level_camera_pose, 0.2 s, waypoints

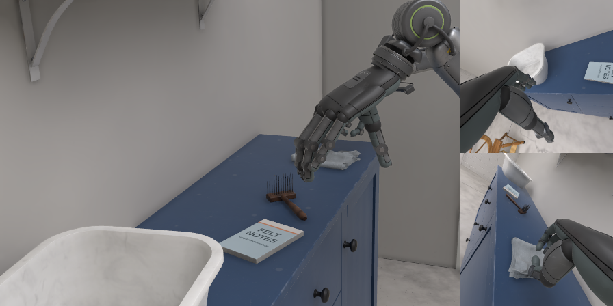R 307 538 1731, -31 95 -9, -78 -31 -55, 5, tips 21 40 128, 21 73 130, 7 52 88, -12 48 78, -25 47 70. L 167 344 962, 0 100 0, 99 0 16, 114, tips 18 13 147, 25 -124 148, 5 -124 149, -15 -125 145, -33 -123 122. Camera 608, -2 31 95, 100 6 0
R577634683469595491422469445005t500500500i500500500m500500500r500500500l500500500 L542586490500600500599500516114t500500500i500500500m500500500r500500500l500500500

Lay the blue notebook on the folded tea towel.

R577634683469595490423469445005t500499499 L544589479500600500599500517114
